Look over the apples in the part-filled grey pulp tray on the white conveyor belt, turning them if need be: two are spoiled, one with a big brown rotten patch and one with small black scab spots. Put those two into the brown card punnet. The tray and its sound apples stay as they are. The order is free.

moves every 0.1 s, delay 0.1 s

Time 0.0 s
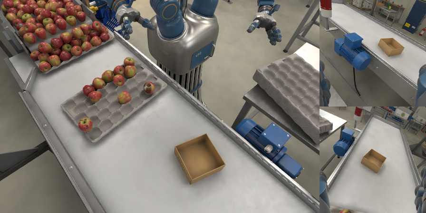C556 R484627432562533429436468430115t500428616i515570617m485570617e501551477 L624652453477526406407467514114t500572616i515429617m485429617e627567536

hold
R497501498501501500500t500505500i500494500m500494500
R493504494502503500500t500511500i500488500m500488500
R485508487505507500500t500511500i500489500m500489500
R477512480508510500500t500510499i500490499m500490499
R471515475510513500500t500510499i500491499m500491499
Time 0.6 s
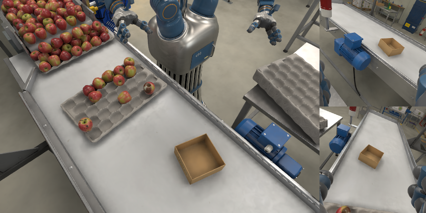C556 R479629428557537427431472433098t500438617i515559618m485559618e500552477 L624652453477526406407467514114t500572616i515429617m485429617e627567536

R469517473511514501500t500501500i500499500m500499500
R468517472511515501500t500501500i500499500m500499500
R468517472511515501500t500501500
R468517472511515501500t500505500i500496500m500496500
R468517472511515501500t500502500i500498500m500498500
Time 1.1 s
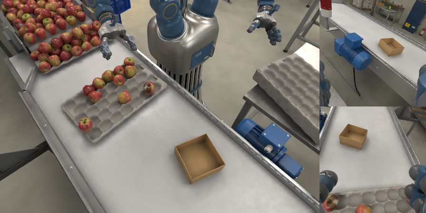C556 R461640411535554424415485450088t500444616i515554618m485554618e491554472 L624652453477526406407467514114t500572616i515429617m485429617e627567536

R467517472511516501500i500499500m500499500
R467517472511516501500t500504500i500497500m500497500
R468517472511515501500t500501500i500499500m500499500
R468517472511515501500t500504500i500497500m500497500
R468518472511515501500t500500499i500499500m500499500
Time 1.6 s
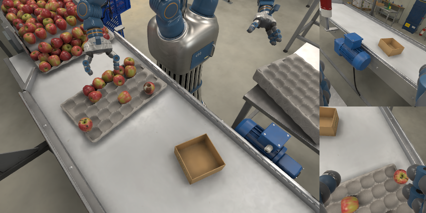C556 R445648398516568429405492471082t500447616i515552618m485552618e484557467 L624652453477526406407467514114t500572616i515429617m485429617e627567536

R469520472512515501500t500499500
R470522473512515501500t500499500
R471524473511515501500
R472528475511515501500
R474531477511515501500e482525473
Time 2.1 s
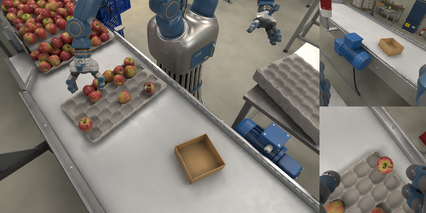C556 R429660383498582443400495496082t500447616i515551617m485551617e473565457 L624652453477526406407467514114t500572616i515429617m485429617e627567536

R478534479511515501500
R481537481511515501500
R487538485510513501500
R492536490509511501500
R495528495506508501500
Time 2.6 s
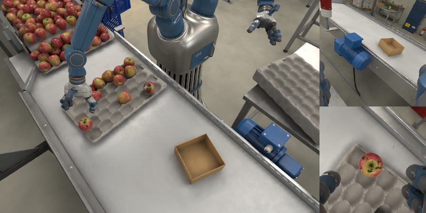C556 R418680373485592462403493521082t500447616i515551617m485551617e468580440 L624652453477526406407467514114t500572616i515429617m485429617e627567536

R498518498
R499509500
R499504500
hold
hold
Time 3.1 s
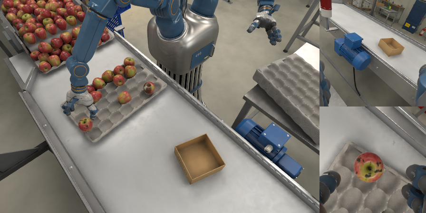C556 R417687372483593467404492526082t500447616i515551617m485551617e468587433 L624652453477526406407467514114t500572616i515429617m485429617e627567536

hold
hold
R500499501
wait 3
R500504500
R500510499
R500520498
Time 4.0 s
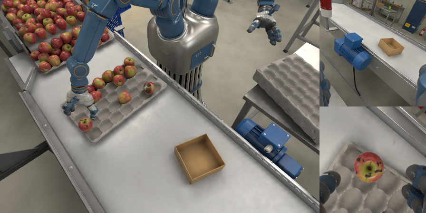C556 R418688372483593467404492526082t500447616i515551617m485551617e468587433 L624652453477526406407467514114t500572616i515429617m485429617e627567536

R501528497t500503500i500497500m500497500
R500529496t500505500i500495500m500495500
R499527497
R499522498t500505500i500495500m500495500
R499517498t500505500i500495500m500495500
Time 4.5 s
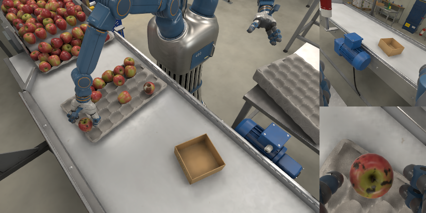C556 R417702370483593467404492526074t500451616i515547617m485547617e464596429 L624652453477526406407467514114t500572616i515429617m485429617e627567536

R499512499t500505500i500495500m500495500
R500507499t500505500i500495500m500495500
R500503500t500505500i500495500m500495500
Rt500505500i500495500m500495500
Rt500505500i500495500m500495500
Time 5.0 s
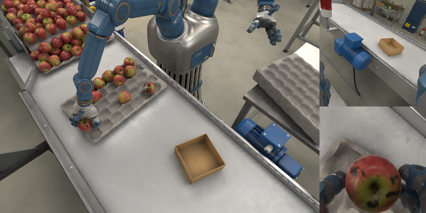C556 R417707369483593467404492526061t500458616i515541618m485541618e463601428 L624652453477526406407467514114t500572616i515429617m485429617e627567536

Rt500500499i500495500m500495500
Rt500499500i500499500m500495500
Rm500495500
Rm500495500
Rt500501500i500498500m500499500
Rt500505499i500496499m500498499
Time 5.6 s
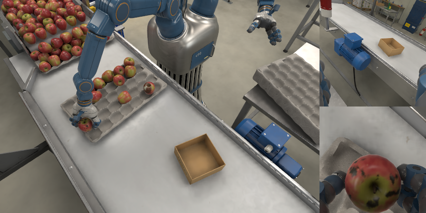C556 R417707370483593467404492526056t500458616i515539618m485535618e463601428 L624652453477526406407467514114t500572616i515429617m485429617e627567536

Rt500508499i500494499m500496499
Rm500495498
Rt500508499i500493499m500494499
R500498500
R500493500m501494499
R500485500
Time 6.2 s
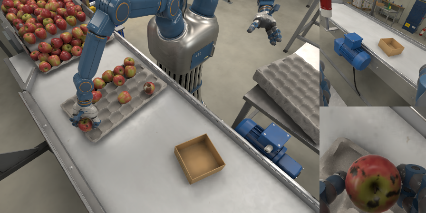C556 R417706369483593467404492526053t500460616i515537618m484534618e463600428 L624652453477526406407467514114t500572616i515429617m485429617e627567536

R501472500500499500500
R502461500500498500500
R510454497500496499500
R519454494500494499500
R532464489500493499500
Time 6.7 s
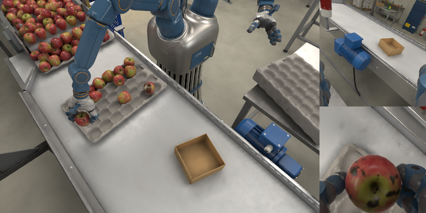C556 R419690369484593466403492523053t500460616i515537618m485534618e467590431 L624652453477526406406467514114t500572616i515429617m485429617e627567536

R542477485500493499500
R548489482500493499500
R549496482500494499500
R550499482500494499500
R551500482501493499500
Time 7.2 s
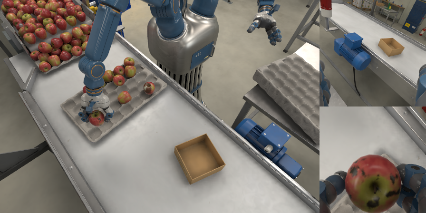C556 R441679361490593464401494510053t500460616i516537618m485534618e478581432 L624652453477526406407467514114t500572616i515429617m485429617e627567536

R551500482500493499500
R550500482500493499500
R550499482500493499500
R550499482500493499500
R551499483500493499500
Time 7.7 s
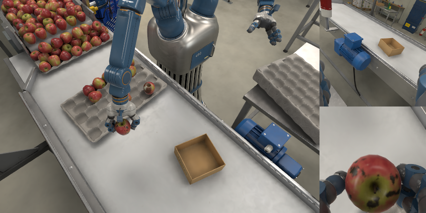C556 R469679350497593464400495497053t500460616i516537618m485534618e490580427 L624652453477526406407467514114t500572616i515429617m485429617e627567536

R551500483500493499500
R550500482499493498500
R550499482499493499500
R550499483500493499500
R551499483500493499500
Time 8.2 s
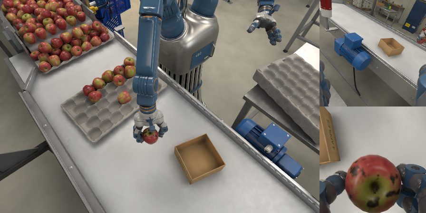C556 R499679339504593463402497482053t500460616i516537618m485534618e504584421 L624652453477526406406467514114t500572616i515429617m485429617e627567536

R551500482500494499500
R550500482500494499500
R550501482499493499500
R550502483499493499500e518520489
R549505483500493499500e518525488
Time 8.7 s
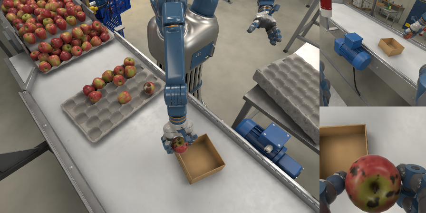C556 R524680330509593464404498472053t500460616i516537618m485534618e515591417 L624652453477526406407467514114t500572616i515429617m485429617e627567536

R546509483500493499500
R539514487499495499500
R528517491499497499500
R514515495
R504512498500499499500
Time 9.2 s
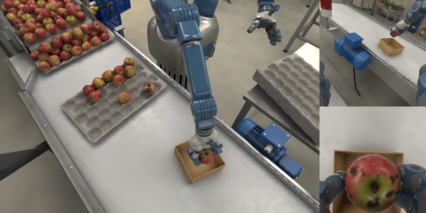C556 R546686322514593465408500462053t500460616i516537618m485534618e524606411 L624652453477526406407467514114t500572616i515429617m485429617e627567536

R500506500
hold
hold
hold
hold
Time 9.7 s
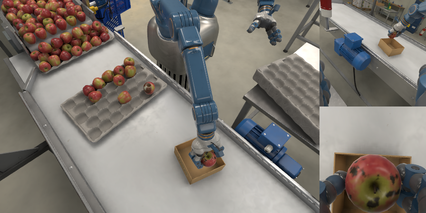C556 R547689321515593465408500461053t500460616i516537618m485534618e525609410 L624652453477526406407467514114t500572616i515429617m485429617e627567536

R499505501
R499513501
R500525501
R500532501
R500533501
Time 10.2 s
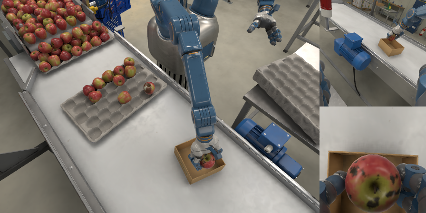C556 R547697321515593465408500461053t500460616i516537618m485534618e525612409 L624652453477526406407467514114t500572616i515429617m485429617e627567536

R499529501
R500524501
R500518500
R499512500i499494498
R499506500
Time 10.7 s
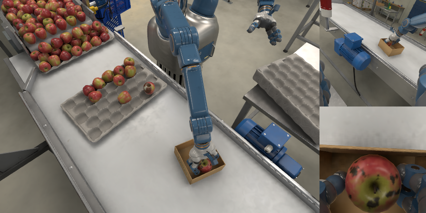C556 R547711321515593465408500461053t500460616i516537618m485534618e526623407 L624652453477526406407467514114t500572616i515429617m485429617e627567536

R500503501
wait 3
Rt500504499i499497499m501497499
R500498500t500499500i500499500m500499500
Ri500501500m500501500
Rt500498500i500502500m500502500
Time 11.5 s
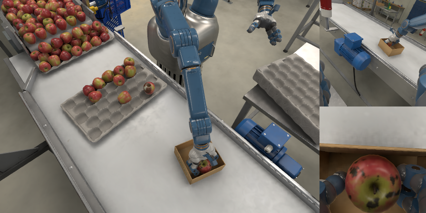C556 R547712321515593465408500461054t500459616i515537617m485534618e525624407 L624652453477526406407467514114t500572616i515429617m485429617e627567536

Rt500498500i500503500m500503500
Rt500497500i500503500m500503500
Rt500495500i500505500m500508500
Rt500497500i500504500
hold
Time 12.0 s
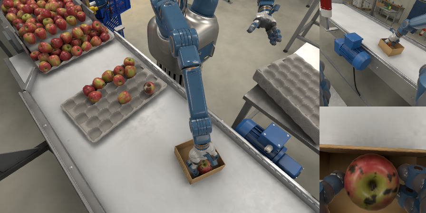C556 R547712321515592465408500461061t500455616i515541617m484538618e525624407 L624652453477526406407467514114t500572616i515429617m485429617e627567536

R500499501
R500496501t500501500m500501500 L500496500
R500492500e501492500 L500491501e500492500
R499487500e501487500 L499486501e501486499
R499481500e500482500 L499482500e501482499
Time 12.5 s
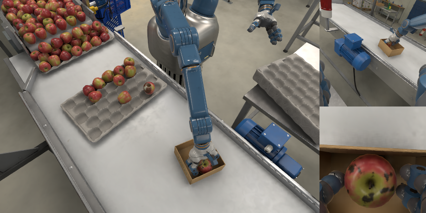C556 R547711322515593465408500461066t500454616i515543617m484543618e526623407 L624650453477526406407467514114t500572616i515429617m485429617e626566536

R500478501e500478500 L500478500e498479501
R500474500e500475500 L500474500e497476503
R500475501e500477500 L499475501e498477502
R499477501e500478500 L499477501e499478501
R500478500e500479500 L500478500e500479500
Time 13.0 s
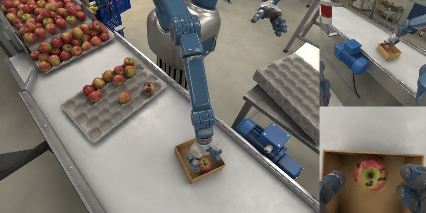C556 R547698322515592465408500461066t500455616i515543617m484543618e526610407 L624638453477526406406467514114t500572616i515429617m485429617e626554537

R500478500e500479500 L500479500e500479500
R499480500e500481500 L500481500e501480499
R499480500e500481500 L499480501e500480500
R500481500e500481500 L500480500e501480500
R500480501e500480500 L500479500e501480500
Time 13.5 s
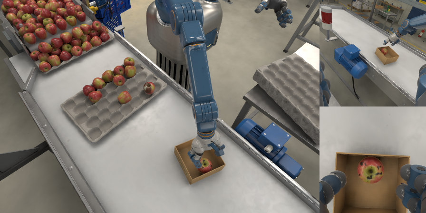C556 R547687321515593465408500461066t500455616i515543617m484543618e526599407 L624626453477526406407467514114t500572616i515429617m485429617e626543537

R500479501e500479500 L500479500e500479500
R500478500e500479500 L499479501e500479500
R500478500e500479500 L499479501e500479500
R499479500e500480500 L500479501e500480499
R499480500e500481500 L500480500e501480499
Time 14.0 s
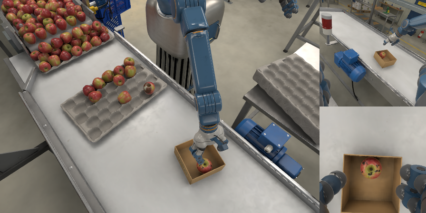C556 R547675321515592465408500461066t500455616i515543617m484543618e526588407 L624615453477526406407467514114t500572616i515429617m485429617e626531537

R500479500e500480500 L500479500e500479500
R500479501e500479500 L500479500e500480500
R500481501e500481500 L499481500e501481499
R500485500e500485499 L499485501e504483496
R500491500e500490499 L500490501e504488496
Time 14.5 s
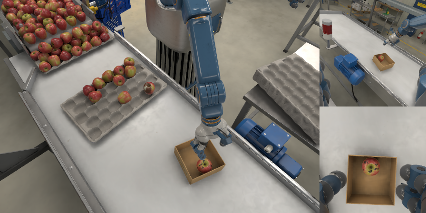C556 R547664322515592465408500461066t500455616i515543617m484543618e526577407 L624604453477526406406467514114t500572616i515429617m485429617e626520537

Re500496500
R499499501
hold
R500497500
hold
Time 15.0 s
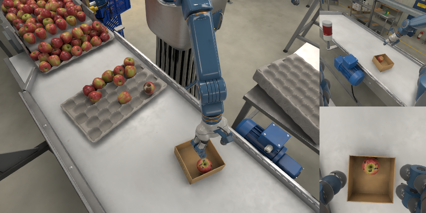C556 R547662321515592465408500461066t500455616i515543617m484543618e526574407 L624602453477526406407467514114t500572616i515429617m485429617e627518536

R499500501t500497500i500503500m501503500
R495500505500501501500t500492500i500508500m501508500
R490501511
R481502521501502501500
R472503530502503501500
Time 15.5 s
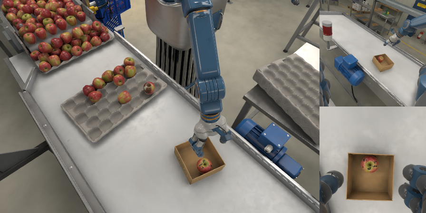C556 R545663324514593465408500462076t500449616i515548617m485548618e525571407 L624602453477526406407467514114t500572616i515429617m485429617e627517536

R467504537502503501500
R466505541501503501500
R467505544502504501500
R468505546502504501500
R470505547502504501500
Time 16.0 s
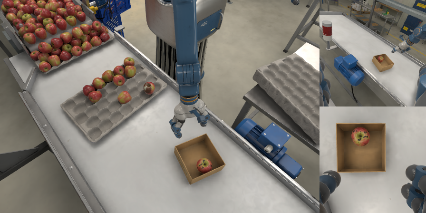C556 R529665344510594467405499467081t500447616i515551617m485551618e516554410 L624602453477526406407467514114t500572616i515429617m485429617e627517536

R472505548502504501500
R473505548502504502500
R474504549502504502500
R475503549503503501500
R477503550503503501500
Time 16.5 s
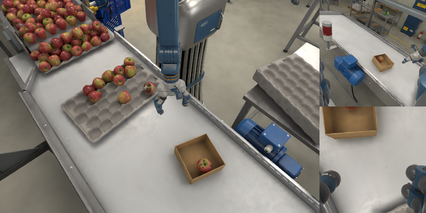C556 R514668370505595469403497475081t500447616i515551617m485551618e506544415 L624602453477526406407467514114t500572616i515429617m485429617e627517536

R478504551502504501500
R478504551502504502500e486495505
R479503550502504502500e487497504
R480504550502504501500e485501502
R480507551502504501500
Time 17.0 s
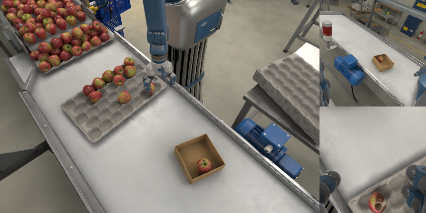C556 R502670397501596472402496481081t500447616i515551617m485551618e496540418 L624602453477526406407467514114t500572616i515429617m485429617e627517536

R479511550502503501500
R480517547502503501500
R482522542502504501500
R486528530501503501500
R491530517501502501500
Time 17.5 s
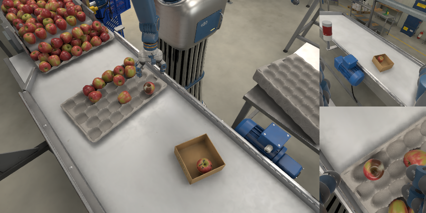C556 R492677423498597475401494488081t500447616i515551617m485551618e486551416 L624602454477526406407467514114t500572616i515429617m485429617e627517536

R496524507
R499515502
hold
R500501500
hold
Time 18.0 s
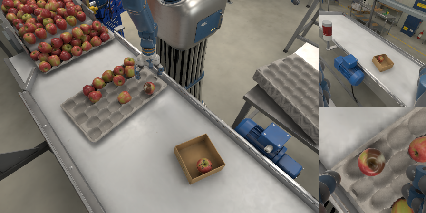C556 R490688428496597476401494490081t500447616i515551617m485551618e483564412 L624602453477526406407467514114t500572616i515429617m485429617e627517536

R500500500
hold
hold
R500505500
R500511499
R499521498
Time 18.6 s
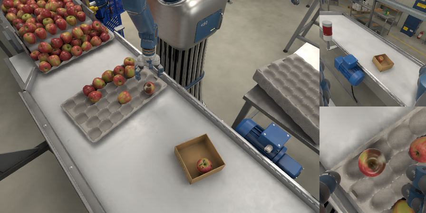C556 R490689428496597476401494490081t500447616i515551617m485551618e483565411 L624602454477526406407467514114t500572616i515429617m485429617e627517536

R499528498t500502500i500497500m500498500
R499531498t500505500i500495500m500496500
R500529498i500495500
R500524498t500505500i500495500m500496500
R499518499t500505500i500495500m500496500
